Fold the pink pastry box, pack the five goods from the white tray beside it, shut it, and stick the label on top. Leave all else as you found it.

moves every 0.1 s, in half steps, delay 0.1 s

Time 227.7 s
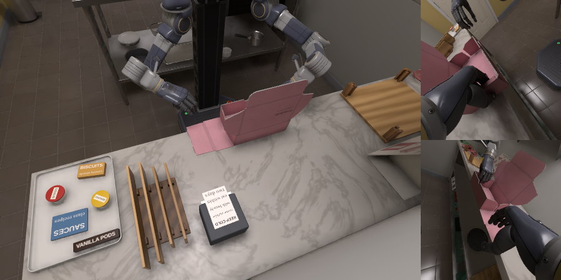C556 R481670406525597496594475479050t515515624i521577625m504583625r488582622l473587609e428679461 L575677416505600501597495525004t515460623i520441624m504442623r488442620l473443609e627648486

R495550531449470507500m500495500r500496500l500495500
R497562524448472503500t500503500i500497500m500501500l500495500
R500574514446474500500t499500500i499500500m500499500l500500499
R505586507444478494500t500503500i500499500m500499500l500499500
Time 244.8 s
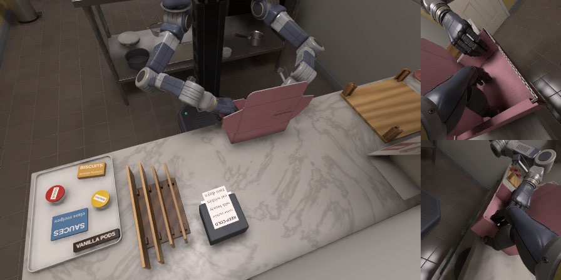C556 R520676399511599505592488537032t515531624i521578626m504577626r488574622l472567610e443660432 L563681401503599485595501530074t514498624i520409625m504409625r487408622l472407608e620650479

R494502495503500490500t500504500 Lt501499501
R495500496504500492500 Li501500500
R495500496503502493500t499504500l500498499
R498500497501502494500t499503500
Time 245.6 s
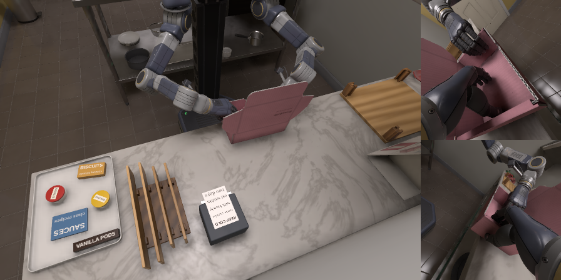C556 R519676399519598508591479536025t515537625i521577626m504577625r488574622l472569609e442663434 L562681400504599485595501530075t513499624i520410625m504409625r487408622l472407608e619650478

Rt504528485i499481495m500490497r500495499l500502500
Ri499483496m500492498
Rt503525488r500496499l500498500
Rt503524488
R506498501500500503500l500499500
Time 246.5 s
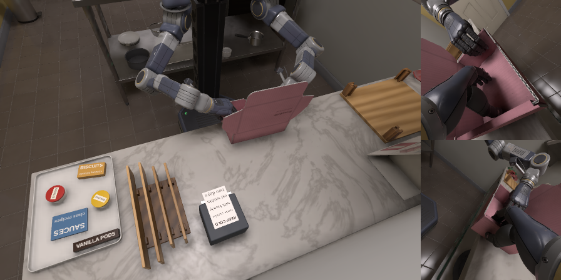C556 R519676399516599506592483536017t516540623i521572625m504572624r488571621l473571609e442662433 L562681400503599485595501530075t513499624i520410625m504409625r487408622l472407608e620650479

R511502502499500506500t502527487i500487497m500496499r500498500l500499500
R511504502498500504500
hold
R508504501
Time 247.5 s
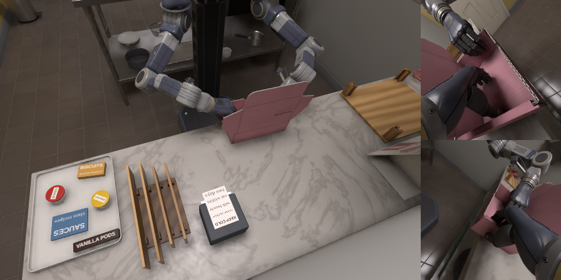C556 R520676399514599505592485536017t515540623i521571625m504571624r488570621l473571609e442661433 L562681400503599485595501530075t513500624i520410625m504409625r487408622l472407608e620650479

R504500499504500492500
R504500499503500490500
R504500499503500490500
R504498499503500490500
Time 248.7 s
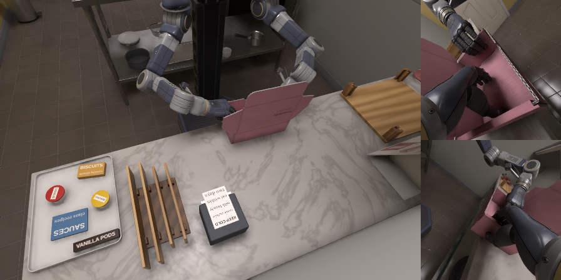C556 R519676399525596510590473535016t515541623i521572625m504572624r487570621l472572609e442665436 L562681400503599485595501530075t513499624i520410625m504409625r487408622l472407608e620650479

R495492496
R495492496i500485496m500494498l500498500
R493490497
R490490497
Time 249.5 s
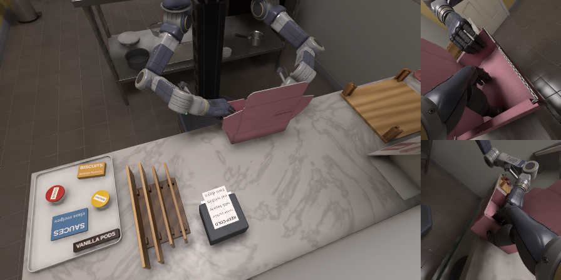C556 R518675398525596510590473535013t514544622i521573625m504572625r487571621l472571609e441664435 L562681400504599485595501530074t514498625i519409625m504409625r487408622l472407608e620650478

hold
R497496500500500500500t501511495i500492498m500496499r500497499
R500496500500500503500t500501500i501500500m499500500r499500500l500501500
R503498500497500507500t500499500i500502500m500502500r500502500l500502500
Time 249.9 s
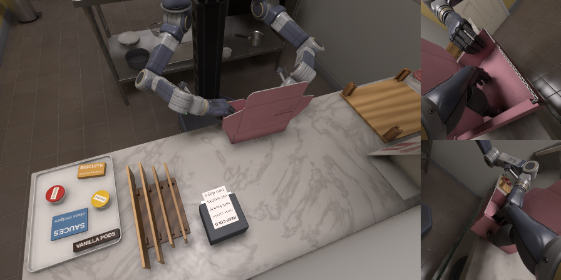C556 R518675398525596510590473535014t514544622i521573625m504572625r488571621l472570609e441664435 L562681400504599485595501530074t514498625i519409625m504409625r487408622l472407608e620650478

R506498501496500508500t500498500i500503500m500503500r500503500l500503500
R508500501497500510500t500497500i500504500m500504500r500504500l500504500
R510504503497500512500i500503500m500503500r500504500
R510506503495500513500t500499499m500503500l500501500
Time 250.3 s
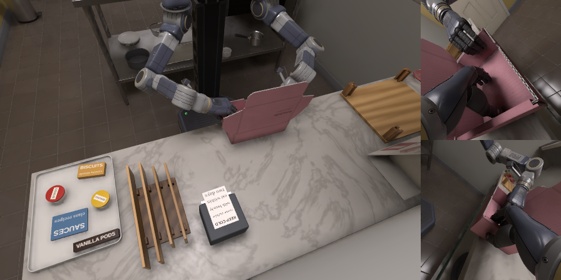C556 R519674399520598507591479536022t514539623i521577625m504576625r487574621l472573609e441662434 L562681400504599485595501530075t513499624i519410625m504409625r487408622l472407608e619650478

R511508502495500513500r500501500
R511510502495500513500r500497500
R511510502495500513500t500503499m500499500r500495500
R510508503497500512500
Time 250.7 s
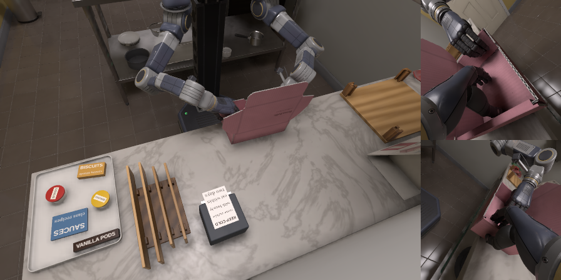C556 R521676399508600503593491536029t514535623i521579625m504579625r487575621l472575609e443659431 L562681400504599485595501530075t513499624i519410625m504409625r487408622l472407608e619650478

R511510502495500513500t500506498m500498499r500496500
R512512503493500515500t500507498i500499500m500496500
R512512503493500515500t501509498i500497500m500495500
R512510503497500512500t501511497i500495500m500494500
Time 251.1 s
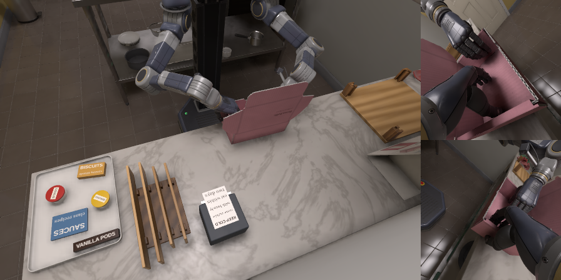C556 R521677399498600498593503536030t513532623i521578625m504576625r487572621l472575609e444657429 L562681400504599485595501530075t513499624i519410625m504409625r487408622l472407608e619650478

R512510503497500510500t501513497i500494500m500495500
R510508503499498506500t501514496i500495500m500496500
Rt501516495m500497500r500501500
Rt501518495i500498500
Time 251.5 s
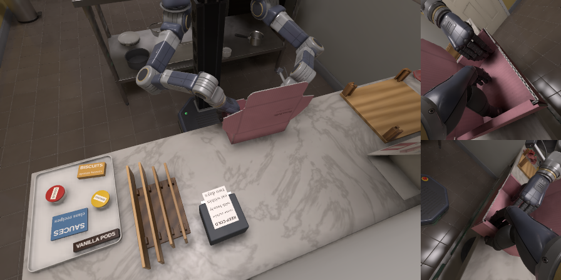C556 R522678400492600496593509536026t514531624i521573626m504571625r487571621l472575609e446655428 L562681400504599485595501530075t513499624i519410625m504409625r487408622l472407608e620650478

Rt501519494i500498500m500498500
Rt501520493i500498499
Rt502521493
Rt502512497i500494499r500494500l500493500
R507504503t503519493i499488498m500495499
R503504500502500499500t505529488i499483496m500492498
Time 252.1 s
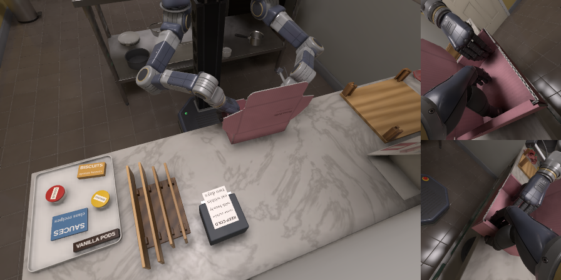C556 R522678399491600496593509536024t514532624i521572625m504570625r487572621l472574609e446655428 L562681400504599485595501530075t513499624i519410625m504409625r487408622l472407608e620650479

R500504500t505531487
R500502500500500497500t504531487r500498500l500499500
R500502500502500496500t504529487m501494498l500499500
R500502500i500486496
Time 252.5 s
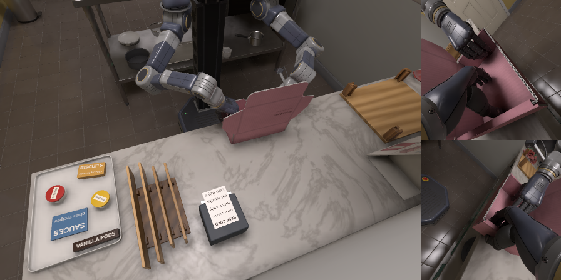C556 R521678399492600497593509536018t514534623i521567625m504567624r487566621l472568609e445655428 L562681400504599485595501530075t513499624i519410625m504409625r487408622l472407608e620650478

R500500500502498496500t504526488r501496499
R500500500502498496500t504525489m500494498r501495499e492498503
R501498502502500496500t504525489i499486496m500493498l500499500
R501498502504500495500i499486496l500498500
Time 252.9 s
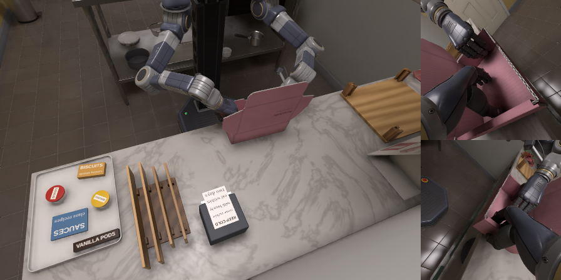C556 R520678399495600498593506536012t514538622i522565625m505565624r488564621l472567609e444655429 L562681400504599485595501530075t513499624i519410625m504409625r487408622l472407608e620650478

R501498502503500493500t504524489i499486496m500494498r500497499l500497500
R504498502501500494500t504524489l500497500
R504498502502500496500
R504496502504498495500i499489496m500496499l500498500
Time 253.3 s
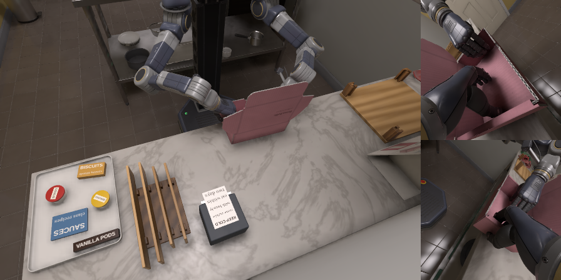C556 R519678399498600499593502536005t514542622i521561624m504561623r488561621l472564609e443656430 L562681400504599485595501530075t513499624i519410625m504409625r487408622l472407608e620650479

R504498502503498493500i499488496r500498500
R504498502t504523489
Rm500495498l500499500
Ri500487495r500497499
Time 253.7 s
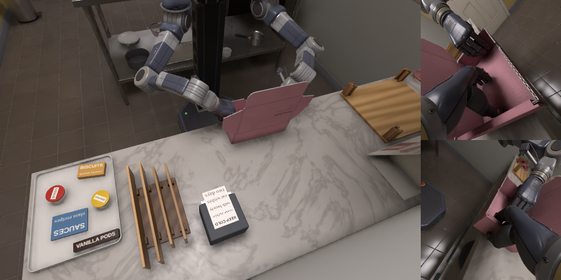C556 R519678399501600500593499536004t514542622i521561624m504561624r488560621l473562609e443657430 L562681400504599485595501530075t513499624i519410625m504409625r487408622l472407608e620650479

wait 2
R504500499500500503500m500495498 L504510502
R503502498499498506500 L501486504
R502504499497498507500 L496460505
R498506501496500508500 L495436503500498500500t501501500i501499500m500499500e503464488
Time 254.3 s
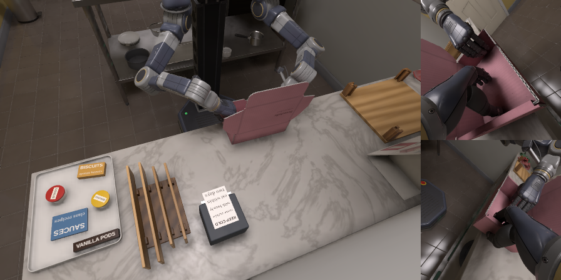C556 R520678398498600500593502537004t514542622i522561624m504561623r488560621l473562609e443657430 L562680401504599487595500530074t514497625i520409625m504409625r487408622l472407608e619650478

L496424505502496503500e503458488
L503420505503496505500e503460490
L519422506505490507500e509462499
R499506498 L537426508506480508500
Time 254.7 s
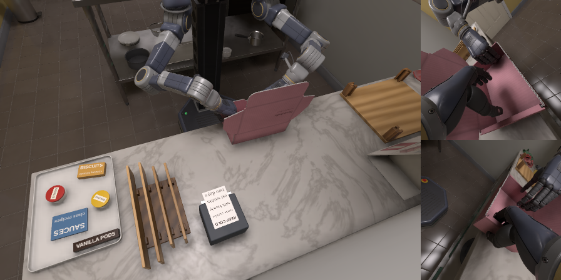C556 R520678398496600498593505537004t514542622i522562624m504561624r488560621l473562609e443655429 L562665401503599488595501532075t515498625i521408625m504408625r487408622l472407608e620641476

R503506483t503522490m500494498r500497499 L559440510506470508500
R508506467 L575454512507462510500
R511506457500498503500 L584462514507460510500e536486540
R512504455 L579468515509462509500e534482540
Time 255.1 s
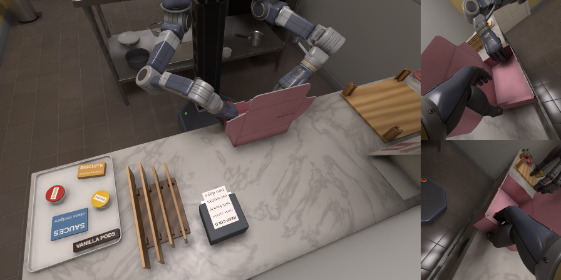C556 R521678393496600498593505537004t514542622i522561624m504561624r487560621l473562609e446654428 L576651404497600493583506555075t515498625i521408625m504408625r487408622l472407608e626637481

R510504456500498500500 L549480509505476504500e518488522
R510504456 L515494504501492502500
R509504457
R509504457498498501500
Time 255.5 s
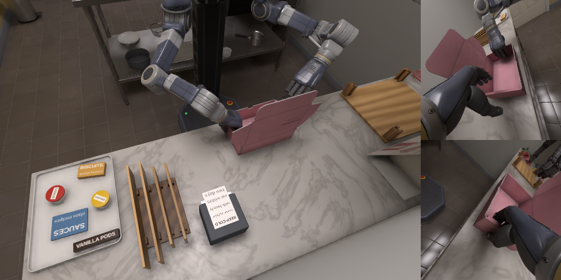C556 R524678384496600498592505539004t514542622i522561624m504561624r487561621l473562609e452649424 L585647405495600496574507566075t515498625i521408625m504408625r487408622l472407608e631634486

R511502457t503522490i499487496m501493497r501495498
R511502460
R505502477500500500500
R500502493
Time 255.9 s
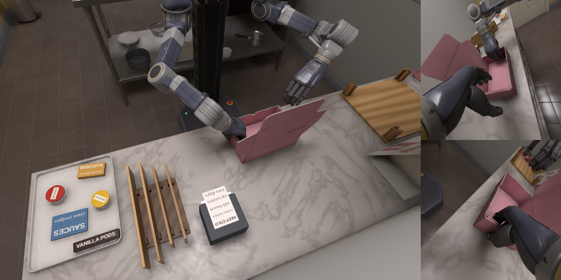C556 R526678375495600498591505540004t514542622i522561625m505561624r488561621l473562609e460644421 L585648405495600496575507566075t515498625i521408625m504408625r487408622l472407608e631635487

hold
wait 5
L498502501
hold
hold
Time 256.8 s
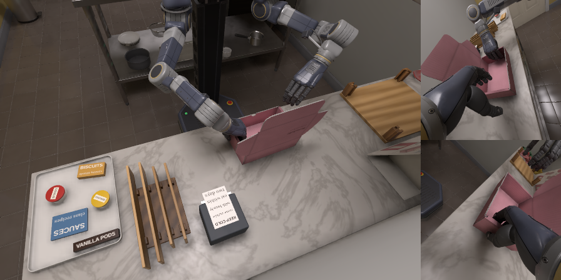C556 R526678375495600498591505541004t514542622i522561625m505561624r488561621l473562609e461644420 L585648405495600496575507566075t515498625i521408625m504408625r487408622l472407608e631635487

hold
Rt501511496i499494498m500496499r500498499
Rt500499500i500499500m500499500r500499500
Rt500499500i500502500m500502500r500502500l500502500
Rt500498500i500503500m500503500r500503500l500503500
R497502500t500497500i500504500m500504500r500504500l500505500
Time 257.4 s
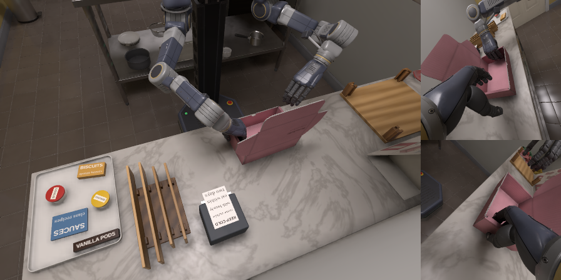C556 R526678375495600498591505540008t514540623i522563625m505562624r488562621l473563609e461644420 L585648405495600496575507566075t515498625i521408625m504408625r487408622l472407608e631635487

Rt500487500i500508500m500509500r500508500l500509500
Rt501484501i500510500m500511501r500509501l500510500 L500498503
Ri500506500m500507501r500506501
Rt501492501i500501500m499501501
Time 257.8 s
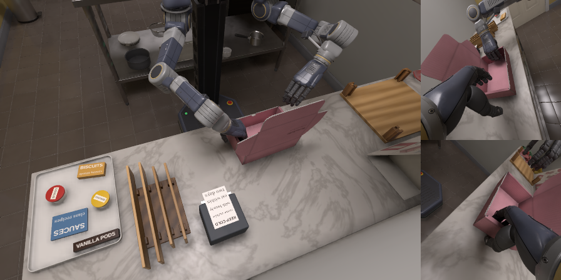C556 R526679375495600498591505540031t514527623i522572625m505573625r488571621l473573609e461644420 L585648405495600496575507566075t515498625i521408625m504408625r487408622l472407608e631635487

Rr500501500
hold
hold
R500492500
R500480500500502497500
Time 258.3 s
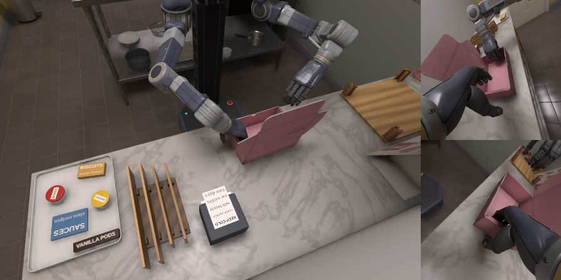C556 R526679375495600498591505540035t515522624i522572625m504572625r488572622l473575609e461644420 L585648405495600496575507566075t515498625i521408625m504408625r487408622l472407608e631635487

R502472499501502494500e502484496
R502470499501502494500e503478493
R502468499502502496500e507480495
R502468499502502496500
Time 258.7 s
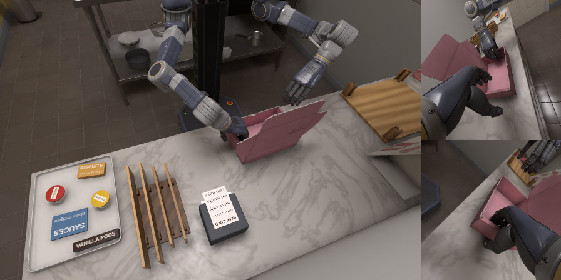C556 R527674374497600499592503539035t515522624i522572625m504572625r488572622l473575609e461641420 L585648405495600496575507566075t515498625i521408625m504408625r487408622l472407608e631635487

R502476499
hold
R500496503
hold
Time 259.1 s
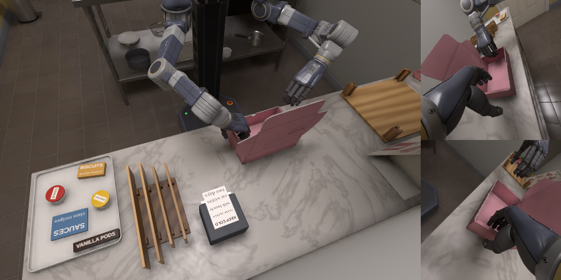C556 R527669373500600500592501538035t515522624i522572625m504572625r488572622l473575609e462638419 L585648405495600496575507566075t515498625i521408625m504408625r487408622l472407608e631635487

hold
hold
hold
R496498505
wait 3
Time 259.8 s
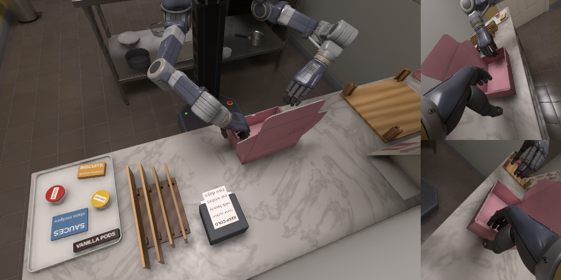C556 R527669374499600500592501538035t515522624i522572625m504572625r488572622l473575609e461639419 L585648405495600496575507566075t515498625i521408625m504408625r487408622l472407608e631635487

R498472501500508497500
R496450501502518496500
R493458497504534492500
R491480494506550488500
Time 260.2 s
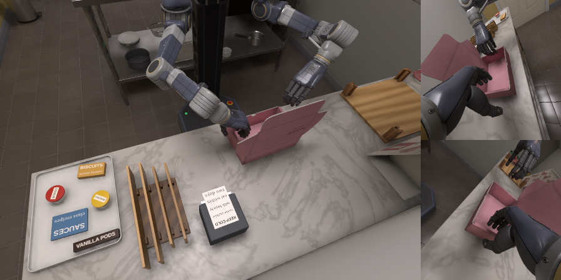C556 R527665373501600500594499534035t515522624i522572625m504572625r488572622l473575609e460637419 L585648405495600496575507566075t515498625i521408625m504408625r487408622l472407608e631635487

R489492491507558485500e445538520
R489496491507556485500e447536523
R492512496505538489500e464530518
R496526501503520493500e483532514
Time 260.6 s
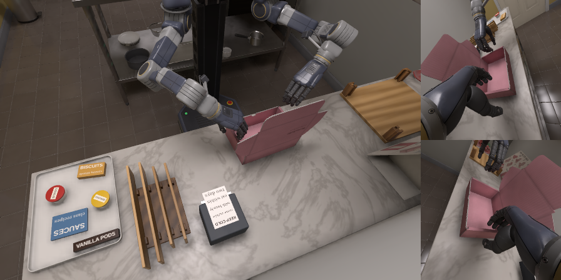C556 R525661371511599503599489493035t515522624i522572625m504572625r488572622l473575609e449644423 L585648405495600496575507566075t515498625i521408625m504408625r487408622l472407608e631635487

R498534501e495528511
R501532502
R498530501
Rm500502503
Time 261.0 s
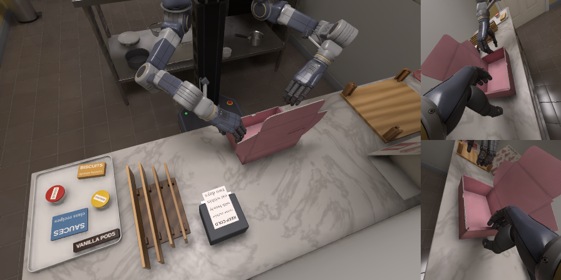C556 R525664371516599502597484484034t515522624i522572625m504571623r488572622l473575609e446649426 L585648405495600495575507566075t515498625i521408625m504408625r487408622l472407608e631635487

R496526501m500501503
Rm500502504
hold
R496518501m500502505 L506496518t500495500i500508500m500507500r500508500l500506501
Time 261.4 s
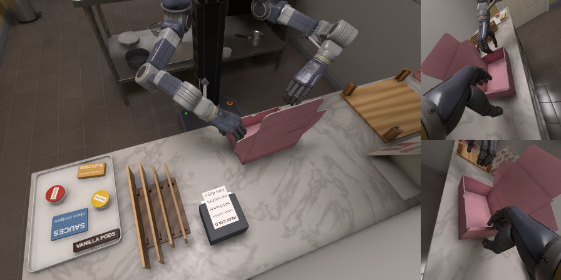C556 R525665371517598501597483484034t515522624i522572625m504570622r488572622l473575609e446650426 L585648405495600495575507566075t515498625i521408625m504408625r487408622l472407608e631635487

R496504501m500503505 L520492555t500490500i500513500m500512500r500512500l500511501
R494488502505502507500m500504506 L533490584i500513500m500512500r500512500l500512501
R488472501502504506500 L541490596500496500500t500491500i500506500m500511500r500506500l500506500
R474462501500510507500m500503502 L551494596500492500500t500491500i500505500m500505500r500505500l500505500e532518586
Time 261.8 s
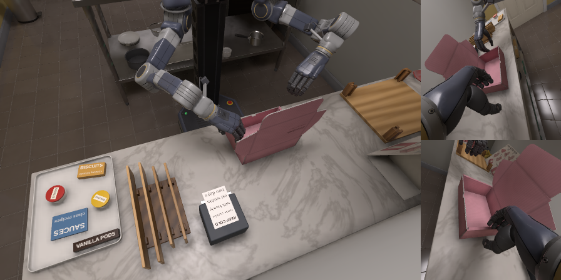C556 R525663371516599503597485483035t515522624i522572625m504572626r488572622l473575609e446648425 L589647415495600495575507566056t515490625i521420625m504419625r487419622l473417609e635637495

R448464500498524511500m500499498 L563500595498486501500t500499500i500502500m500501500r500504500e526524595
R431472500499532513500m500498497 L572508591498480501500t500490498i500509499m500503499e518532605
R426478499499534513500 L579512586498476501500t500500499i500501500m500501500
R423486499501534512500e451482520 L584514583498474501500t500490498i500504499m500504499
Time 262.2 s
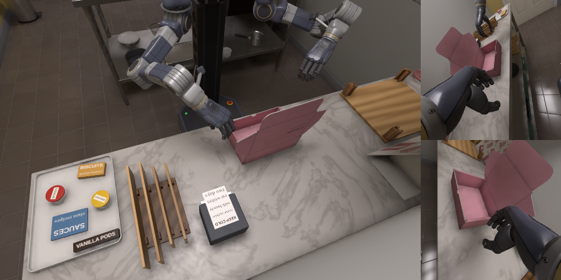C556 R512656370508600500593493465035t515522624i522572625m504573626r488572622l473575609e440644427 L605647438495600493565509575040t515481624i521427625m504425625r487424622l473422609e641643516

R420494498503534510500 L584516583498472501500t500501500i500497500m500500501
R417502501505534511500 L584516583498472501500m500499500
R415506504509534509500 L583516581498474501500t500504501i500498501e477530585
R415510504509534509500 L583516581498474501500e474524580
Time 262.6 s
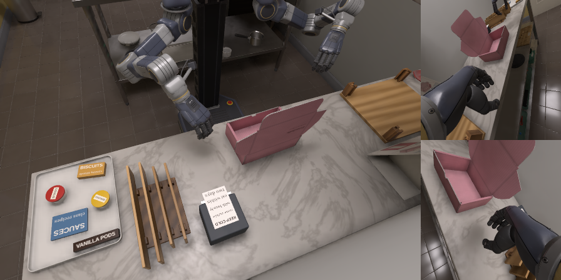C556 R495655370500600502581501441035t515522624i522572625m504572625r488572622l473575609e429642432 L623651455496599490548511587040t515480624i521425625m504425625r487424622l473422609e638652537

R415512504509534509500 L583514581498472501500e470524571
R415512504507532507500 L584514583498472501500e468522562
R415512504507532507500 L584516583497474500500e468520555
R415512504509534509500 L583516581497474500500e469516549
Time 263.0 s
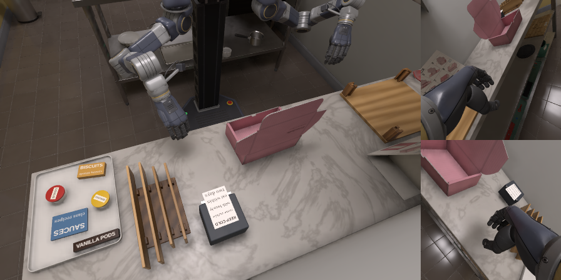C556 R476658371496600509563509423035t515522624i522572625m504572625r488572622l473575609e421642439 L642654473497599487529514595042t515482624i521425626m504424625r487424622l473422609e632658554

R414510503509534509500 L583514581498472501500e471510543
R414510503509532509500 L584514580498472501500e474506536
R415510504507532507500 L583516581497472502500e478504531
R432510504506526505500 L568512567498478501500e485502523
